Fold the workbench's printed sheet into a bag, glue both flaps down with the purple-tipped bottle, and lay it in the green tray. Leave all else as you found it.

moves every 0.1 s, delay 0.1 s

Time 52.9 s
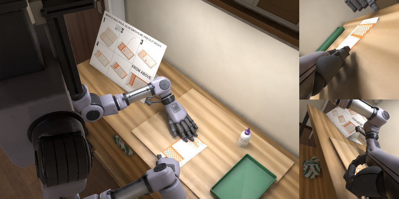C548 R509753384495596526500474597000t533578594i526610621m505540564r489537559l473536554e436716328 L529762441521597489452520585030t556397574i530357597m505347602r480355598l456380588e439713434

R501508501 Li499506507m499505506
R502505502 Li499506507m499505506
R504503503 Li499506507m499505506
R505501504 Li499506506m499505506
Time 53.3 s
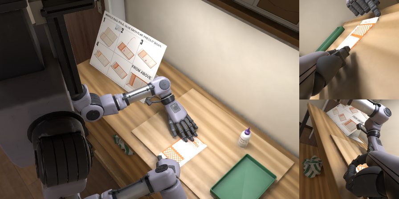C548 R509756384495596526500474596000t533578594i526610621m505540564r489537559l473536554e437716329 L529762441521597489452520585030t556397574i530357597m505346602r480355598l456380588e439713434

R503499503 Li499507507m499505505
R503498502 Li499506506m499504504
R503498502 Li499506506m499504504
R503497502i500501500 Li499506506m499505505
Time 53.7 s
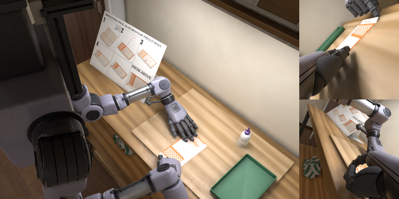C548 R510756385494596526499473596000t533578594i526609621m505540564r489537559l473536554e439716329 L529762441521597489452520585030t556397574i530357597m505346602r480355598l456380588e439713434

R504496502 Li499506507m499506506
R505497503 Lm499506506l500501500
R504497504i500502499 Lm499506506
R504498504 Li499506506m499505506
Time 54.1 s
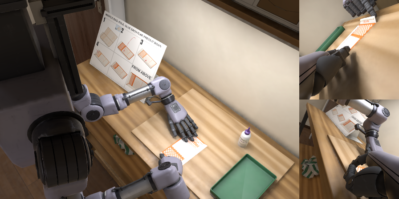C548 R512755386495596526500474596000t533578594i526610622m505540564r489537559l473536554e439717330 L529762441521597489452520585030t556397574i530357597m505347602r480355598l456381589e439713434

R506498505 Li499505505m499506506l499496495
R507500506 Li499505505m499505506
R507502506 Li499506506m499506506
R506503505 Lm499505506
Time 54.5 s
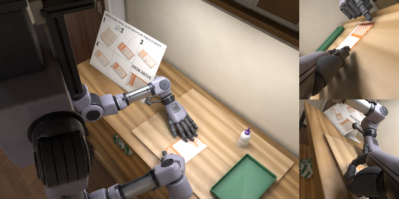C548 R514754388495596526500474597000t533578594i527611621m505540564r489537559l473536554e442717333 L529762441521597489452520585030t556397574i530357597m505346602r480355598l456381589e439713434

R504505504 Li499507507m499506506
R502507502 Lm499506506
R501505501 Lm499506506
R501504499i500499501 Lm499505506
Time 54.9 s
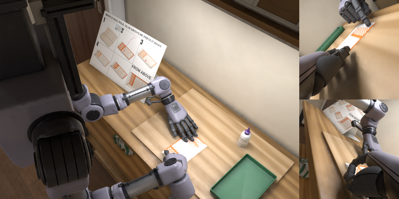C548 R516756390495596527500473596000t533578594i527612620m505540564r489537559l473536554e444717335 L529762441521597489452520585030t556397574i530357597m505347602r480355598l456380588e439713434

R503503496i500498501 Li499506507m499505506
R506502493i500497502 Li499506507m499505506
R509502489 Li499506507m499506506
R510501487i499494503 Li499507507m499505505
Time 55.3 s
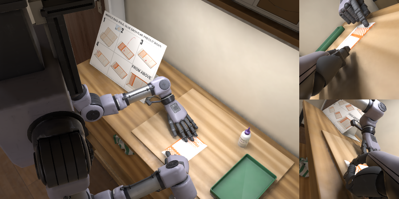C548 R518756388495596527500473596000t533578594i527615620m505540564r489537559l473536554e446717332 L529762442521597489452520585030t556397574i530356597m505346602r480355598l456380588e439713434

R509501486i499492503 Li499506506m499505505
R509502486i499491503 Li499506506m499506506
R509502486 Li499506506m499505506
R509502486i499491503 Li499507507m499506506
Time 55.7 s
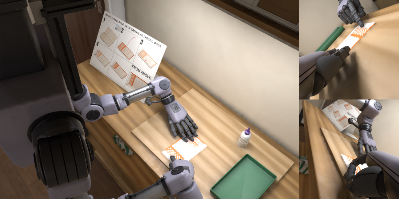C548 R523756383495596527500473596000t533578594i527614620m505540564r489537559l473536554e450717325 L529762441521597489452520585030t556397574i530357597m505346602r480355598l456380588e439713434

R508501487 Lm499506506
R506499490i499491503 Lm499506506
R503496494i499491503 Lm499506506
R500492496 Li499506507m499506506
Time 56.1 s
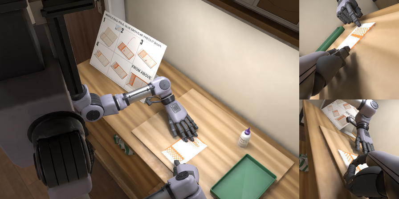C548 R526755378495596527500473596000t533578594i526610621m505540564r489537559l473536554e454717319 L529762441521597489452520585030t556397574i530357597m505347602r480355598l456380588e439713434

R501487495 Li499506507m499505506
R503483493i500502499 Li499506507m499506506
R506477490i501505498 Lm499506506
R507473487i501506498 Lm499506506l500501500
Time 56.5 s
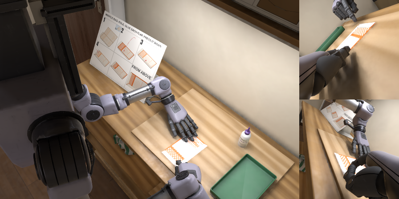C548 R527749376495596526501474597000t533578594i526605623m505540564r489537559l473536554e456716315 L529762441521597489452520585030t556397574i530357597m505347602r480355598l456380588e439713434

R507474488 Li499506506m499506506
R505478491 Li499506506m499506507
R503484493 Li499506506m499506507l499496495
R502490495 Li499506506m499506507
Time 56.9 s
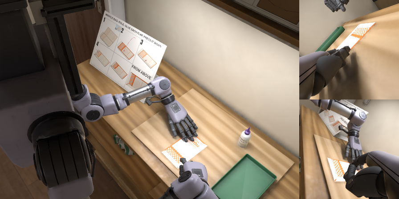C548 R530738371495596526500474597000t533578594i526610621m505540564r489537559l473536554e461714306 L529762441521597489452520585030t556397574i530357597m505347602r480355598l457383591e439713434

R501496498 Li499506506m499506506
Li499506506m499506506
Li499506506m499505506
Li499506506m499505506
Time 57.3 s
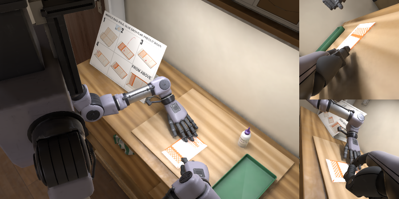C548 R531736370495596526500474597000t533578594i526610621m505540564r489537559l473536554e463713304 L529762441521597489452520585030t556397574i530357597m505347602r480355598l456380588e439713434

Rt500499501 Li499506506m499506506
Rt499490512i500499501m500499507 Li499506507m499504505
Rt496467526i500498502m500503530r500501502l500500501 Li499506507m499504505
Rt490432531i500496503m500526554r500501504l500501502 Li499506507m499505505
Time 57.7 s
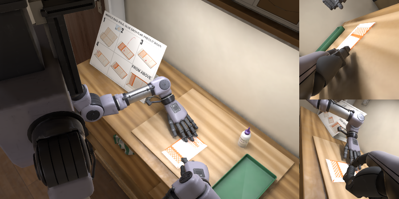C548 R531736370495596526500474597000t533574600i526610622m505539568r489537559l473536554e463713304 L529762441521597489452520585030t556397574i530357597m505346602r480355598l456380588e439713434

Rt486427519m500559552r500501505l500501504 Li499506507m499505505
Rt485440504m500557531r500501505 Li499506507m499505505
Rt490467496i500498501m500539509r500502504l500501503 Li499506506m499505505
Rm500520500l500501502 Li499507507m499506506
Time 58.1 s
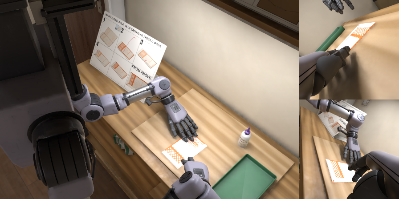C548 R531736370495596526500474597087t518497625i526606624m505593625r489539564l473537558e463713304 L529762442521597489452520585030t556397574i530356597m505346602r480355598l456380588e439713434

Rm500510500 Lm499506506
Li499506506m499506506
R497501500501499500500t500506501i500498501m500496500 L497505501i499506506m499505505
R492502499504497501500t500509501i499495501m500492500 L496503501i499506506m499505505
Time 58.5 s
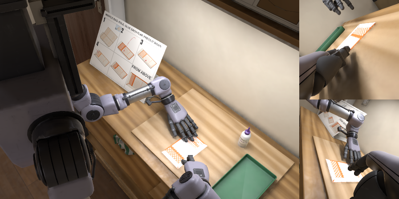C548 R530736370495596527500473596096t515489623i526605624m505605626r489540566l473538560e463713303 L529762441521597489452520585030t556397574i530357597m505347602r480355598l456380588e439713434

R483504499509494501500t500512501i499491501m500489500 L493501500i499506506m499505506
R471507499516491502500t500511500i499491500m500489500 L486501498m499506506
R460510499523490502500t500511500i499493499m500489500 L480503496i499505505m499505505
R451512499530493502500t500511500i499493499m500489500 L476504494502501502500i499504504m499503503
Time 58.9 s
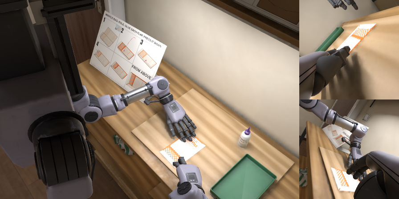C548 R521738371490590542491457590076t515502624i525594626m505593625r489540566l473538560e460710296 L526761441520597490451519585028t556397574i530359599m505349604r480355598l456380588e437713432

R447514500534498501500t500511500i499492500m500489500 L475504494i499503503m499503503
R448515502534507501500t500511500i499490500m500489500 L476504495i499502503m499503503
R450516505532515501500t500511500i499489500m500489500 L476504496502502501500i499502503m499503503
R452516507527522501500t500509500i499489500m500495500 L475504495i499503503m499503503l500501500
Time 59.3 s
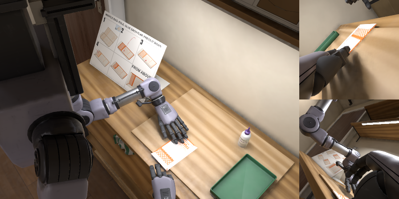C548 R499743373492560580493420559052t515515624i524584626m505580626r489540566l473538560e446705284 L517761439520597490452519585028t556397574i530358599m505349604r480355598l456380588e429715429

R455515510522527502500t500502500i499489500m500495500 L475504495i499503503m499502503
R460514512515531503500t500502500i500495500m500496500 L476504495i499502502m499502503
R466513515508532504500t500499500i500499500m500499500 L477503495i499502502m499502502l499496495
R472512515502530505500t500506499i500498499m500497499r500500499l500500499 L477503495502502502500i499502502m499502502
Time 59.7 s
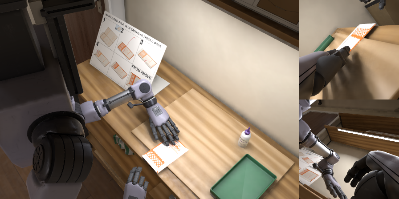C548 R483748378529535589515406532037t515521625i523573626m505573626r489540566l473538560e421703292 L508761436520597490452519586029t556397574i530358598m505347603r480355598l457383591e420717426

R480510514498524506500t500501500i500498500m500499500r500499500l500499500 L477503495i499502502m499502501
R489508512497518505500t500504499i500497499m500497499r500500499l500500499 L480503495i499502502m499502502
R495506509498510503500t500498500i500501500m500500501r500500501l500500501 L483503496i499502502m499502502
R499503504499504501500t500499500i500500501 Li499502502m499503503
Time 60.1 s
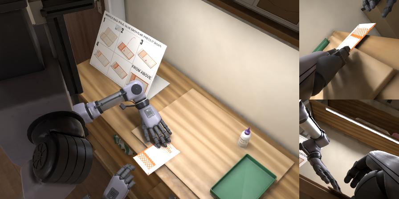C548 R476752384554540575532409526032t515524624i523571625m505571625r489540566l473537559e402698307 L499761435519598490453518586030t556397574i530357597m505347602r480355598l456380589e412717423

Ri500500501m500501500 Li499502503m499503503
Ri500499500 L498502500i499503503m499503503
Li499502503m499502503
R501500500 Li499502503m499502503
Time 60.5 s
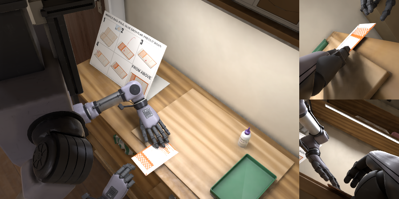C548 R476753384555540573532409526034t515522624i523571625m505572625r489540567l473538560e400698309 L498761434519598490453518586030t556397574i530357597m505347602r480355598l456380588e411717423

R506500503 Li499502503m499503504
R511500506500501500500t500502500i500498500m500498500 Li499502502m499503503
R514501508t500501500i500501500m500500501 Li499502502m499503503
R515501509500501500500t500505500i500498500m500498500r500500499l500500499 Li499501501m499503503
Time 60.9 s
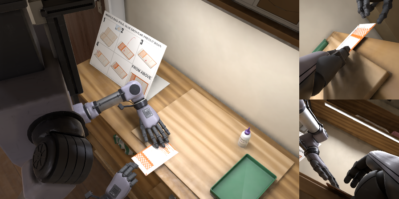C548 R480753386555540573533409525033t515523624i523571625m505571625r489540567l473538560e402699310 L498761434519598490453518586030t556397574i530357597m505347602r480355598l456380588e410717423

R514500510t500501500 Li499502502m499502503
R511500510i500499500 Li499502502m499502503
R509500508t500504499i500498499m500497499r500500499 Li499502502m499503503
R508500506t500501500i500499500m500498500r500500501 Li499502502m499502502
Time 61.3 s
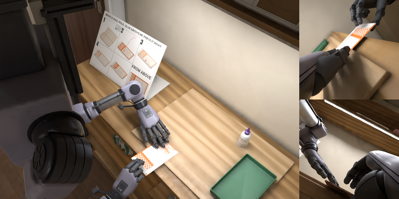C548 R486753391556540573532409525030t515525624i523570625m505570625r489540566l473538559e405702314 L498761434519598490453518586030t556397574i530357597m505346602r480355598l456380588e410717423

Rt500501500m500499500r500500501 Li499502502m499502502
Rt500504499i500498500m500498500r500500499l500500499 Li499502502m499502503
Rt500500501i500500501m500499500r500501500l500500501 Li499502503m499503503
Rt500503500i500497500m500496500r500501500l500500501 Li499503503m499503503
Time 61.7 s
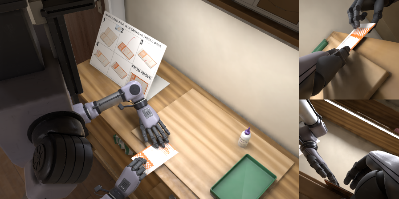C548 R488753392556540573533409525024t515528624i522568625m505567625r489540566l473538559e406703315 L498761434519598490453518586030t556397574i530357597m505346602r480355598l456380588e411717423

Ri500496501m500496501r500500501l500500501 Li499502503m499502502
Rt500504500i499494499 Li499502503m499503503
Ri499495500m500495500 Li499502503m499503503
Rt500503501i499494500m500494500 Li499502502m499503503l500501500
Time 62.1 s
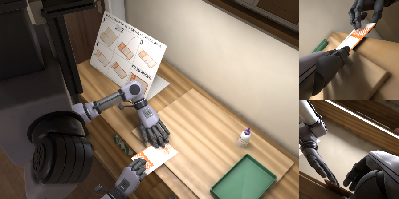C548 R488753392556540573533409525018t515531624i522563625m505563626r489540566l473537560e406703315 L498761434519598490453518586030t556397574i530357597m505347602r480355598l456380588e410717423

Rt500503500 Li499502502m499503503
Rt500504500i499494500m500495500 Li499501501m499503503l499498497
Rt500505500i499494500m500494500 Li499502502m499503503
Rt500505500i499494500m500494500 Li499502502m499503504
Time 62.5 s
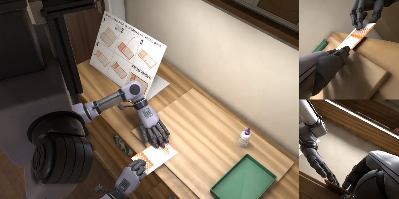C548 R488753392556540573533409525008t515534624i521557626m505557626r489540566l473537560e406703315 L498761434519598490453518586030t556397574i530357597m505347602r480355598l457382590e411717423

Rt500505500i499494499m500500499 Li499502502m499503505
Rt500505500i500498499m500501499 Li499502502m499503504
Rt500503499i500496499m500496498 Li499502502m499503503
Rt501506498i500494498m500492498r500500498l500500498 Li499502502m499505505
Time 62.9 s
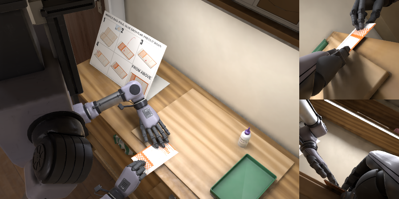C548 R488753392556540573533409525002t515538625i521555626m505557626r489540566l473537560e406703315 L498761434519598490453518586030t556397574i530357597m505347602r480355598l456380589e411717423

Rt501510496i499491497m500490497r500500497 Li499502503m499502502
Rt501511496l500500497 Li499502503m499503503
Rr500500497 Li499502503m499503503
Rr500500497l500500498 Li499502502m499503503
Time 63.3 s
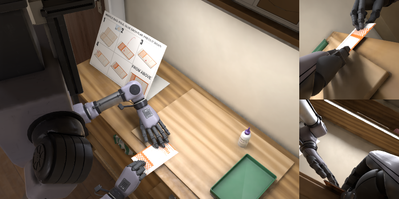C548 R488753392556540573532409525000t515539624i521553626m505554626r489540564l473538557e406703315 L498761434519598490453518587030t556397574i530357597m505347602r480355598l456380589e410717423

Rl500500498 Li499502502m499503503
Rr500500497l500500498 Li499502502m499502503
L498499500i499502502m499502503
Rr500501497l500501498 L498494500i499502502m499503503
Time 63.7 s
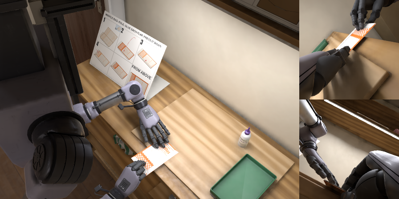C548 R488753392556539573532409525000t515539624i521553626m505554626r489540560l473538555e406703315 L498761434519598490453518587030t556397574i530357597m505346602r480355598l456380588e411717423

L497486501i499502502m499502502
L497478504i500499499m499500500
R500498500t502511496r500501498l500501498 L492474513m500498498
R500493500 L485474523i500498498m500498498
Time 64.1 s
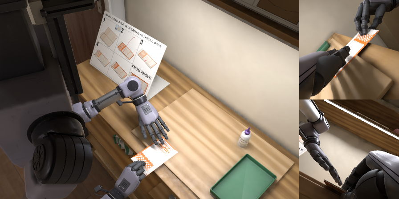C548 R488753392556540573532409525000t515539624i521553626m505554626r488541558l473538553e406703315 L497754436519598491453517587028t556397574i530358598m505348604r480355598l456380588e410717422

R499485501 L480477528
R500477501 L480477528m500499499
R506472498500499501500m500495497r500501499l500501499 L481477527
R514469495500498501500 L481477527
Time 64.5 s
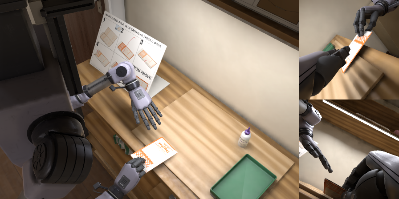C548 R488745392556540573533409525000t515539624i521552626m505552625r488542556l472539552e402701314 L488743447518598491453516587030t556397574i530357597m505347602r480355598l456380588e401716441

R525471492500497501500 L484481523
R535475489501496501500 L488487516
R542480486501496501500 L495493507
R544483485500496501500
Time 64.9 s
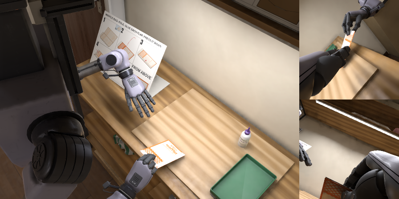C548 R500733388550541576533409527000t515540624i521553626m505552625r488543555l472540551e406701306 L482736456518598491453516587030t556397574i530357597m505346602r480355598l456380588e389709464

R545486486499497501500
R546489486499498501500
R545491486499498501500 L500500501
R545492486
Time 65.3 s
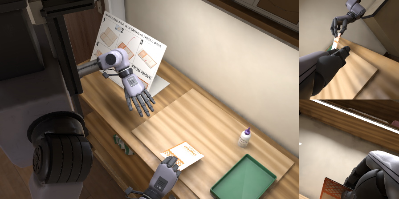C548 R519728381545543579533410530000t515540624i521553626m505552625r488543555l472540551e426705292 L482735456518598491453517587030t556397574i530357597m505346602r480355598l456380588e388707466

R545494485499500500500 Ll500501500
R546495485
R545496485498501500500
R544497485498502500500 Ll499496495
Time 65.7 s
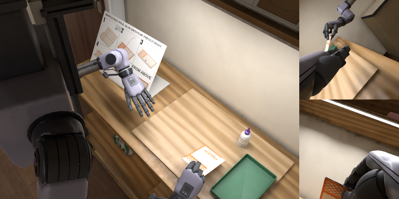C548 R539725375544544579533411531000t515540624i521553626m505552625r488543555l472540551e446705284 L482735456518598491453517587030t556397574i530357597m505346602r480355598l457382591e388707466

R545498485
R546499485499503500500i499492497m500496499
R543500486499503500500
R541501486500503500500
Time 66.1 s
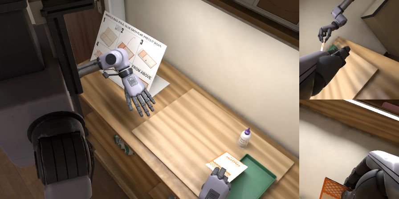C548 R559724368546546576534412532000t515540624i521553626m505552626r488543555l472540551e461703283 L482735456518598491453517587030t556397574i530357597m505346602r480355598l456380589e388707466

R535501487500503500500
R529502490499503500500
R522504492
R514504495
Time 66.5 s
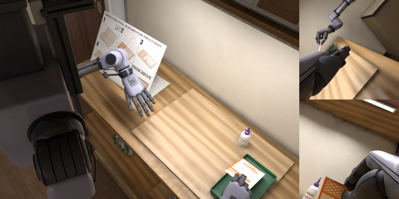C548 R573725362548546575535412531000t515540624i521553626m505552626r488543555l472540551e472703286 L482735456518598491453517587030t556397574i530357597m505346602r480355598l456380588e388707466

R506503498500501499500
R502501500
R500500500500501500500
hold
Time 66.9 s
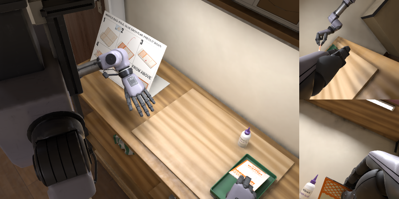C548 R576726361549545574535412531000t515540624i521553626m505552626r488543555l472540551e475703288 L482735456518598491453517587030t556397574i530357597m505346602r480355598l456380588e388707466

hold
R500504500
R501510501499500501500
R501518501497501503500
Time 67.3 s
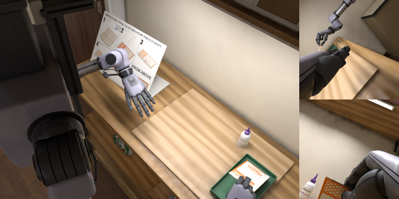C548 R576727361549546574535412531000t515540624i521553626m505552626r488543555l472540551e475703288 L482735456518598491453517587030t556397574i530357597m505346602r480355598l456380588e388707466

R500525501495502504500
R498526500493501507500
R498523499491500510500
R498518498491500510500
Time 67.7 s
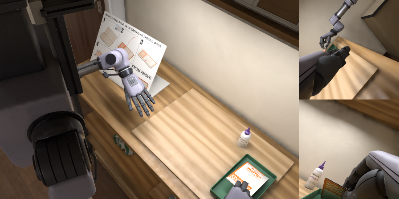C548 R576737361546556569543418538000t515539624i521552626m505552626r488543555l472540551e474705291 L482735457518598491453516587030t556397574i530357597m505346602r480355598l456380588e388707466

R499515498491500510500
R499513499491500509500
R499512499492501509500i500495498m500494497
R500510499493501507500 Ll500501500
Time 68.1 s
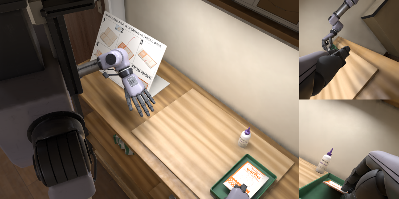C548 R575744361537570561554430547004t514534625i521551625m505556627r488543555l472540551e471707294 L482735456518598491453517587030t556397574i530357597m505346602r480355598l456380588e388707466

R500508499495500506500i500497499
R500506499497500504500 Ll499498497
hold
R499503500498500502500t504519494i500498499
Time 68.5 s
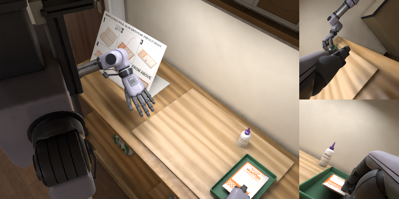C548 R575746360534574558558435550008t514531626i521551625m505557626r488543555l472540551e471709297 L482735456518598491453517587030t556397574i530357597m505346602r480355598l457382590e388707466

hold
hold
R500500500500500500500
hold
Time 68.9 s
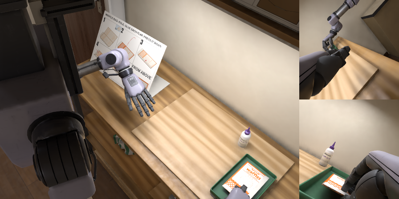C548 R575746360534575557557435550007t514532625i521551625m505557626r488543555l472540551e470709297 L482735456518598491453517587030t556397574i530357597m505346602r480355598l456380589e388707466

hold
hold
hold
R499503500497499504500t502509498i500499500m500495499
R499504500495499507500t500501500i500500501m500499500
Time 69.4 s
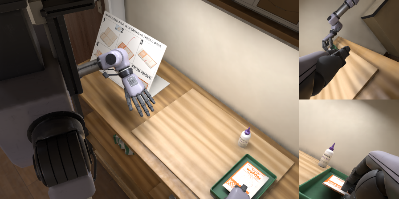C548 R575746360534574557557435550007t514532625i521552625m505557626r488543555l472540551e470709296 L482735456518598491453517587030t556397574i530357597m505346602r480355598l456380589e388707466

R499504500494500509500t500500499i500501500m500501500
R500501500494500508500t500501499i500501499
R500500500494500507500t500500499i500501499m500500499
R499499500494500507500i500503499
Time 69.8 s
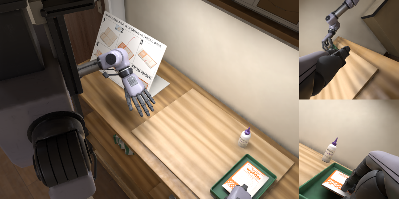C548 R575747360526582551563445555013t514529625i521553626m505560627r488543555l472540551e471710299 L482735457518598491453517587030t556397574i530357597m505346602r480355598l456380588e388707466

R499499500494500507500t501498499i501507499m500504499r500500501
R500498500494500507500t501496499i501511500m500506498r500498505l500499504
R499493499494500506500t502493499i501513500m500510498r500499505l501497505
R498486498495500505500t501492500i501513501m500511499r500499505l501498506
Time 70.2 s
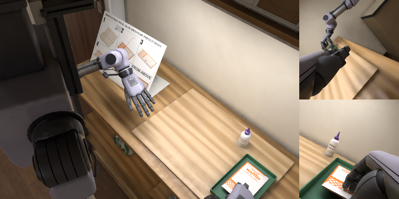C548 R574746360517588544568457559022t514526624i522561625m505565625r488542558l472539553e472710302 L482735456518598491453517587030t556397574i530357597m505346602r480355598l456380588e388707466

R496478497497500503500t500493500i501511500r500499505l500499505
R496470496498500502500t500497500r500499505
R495464495r500499504l500500502
R495459495t500501500l500500501
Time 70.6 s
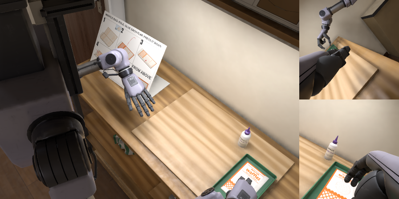C548 R572735358513591540570463561040t515519624i523574625m505575625r489541564l473538558e473709299 L482735456518598491453517587030t556397574i530357597m505346602r480355598l456380588e388707466

R496466496
R497478498
R498489500
hold
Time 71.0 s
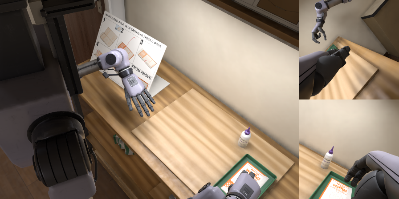C548 R570722356513591540570463561040t515519624i523574625m505575625r489540565l473538559e474706292 L482735456518598491453517587030t556397574i530357597m505346602r480355598l456380588e388707466

hold
hold
Ll500501500
hold
R501500500
